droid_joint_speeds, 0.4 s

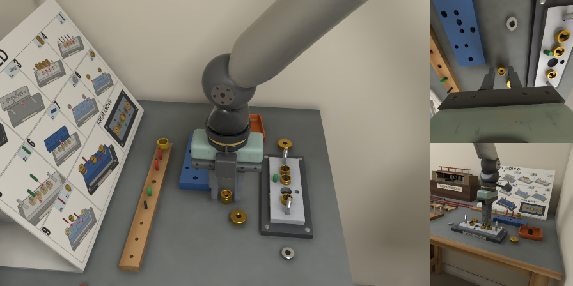R joints 20 44 6 96 -7 40 80, 569 -149 25, 0 0 -100, -100 0 0, 29. Torso joints 556. Base. Camera 546 321 532, 7 -76 -64, -100 -9 0

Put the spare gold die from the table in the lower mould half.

[0.00, 0.00, 0.00, 0.00, 0.00, 0.00, 0.00, 1.00, 0.000, 0.000, 0.000, 0.000]
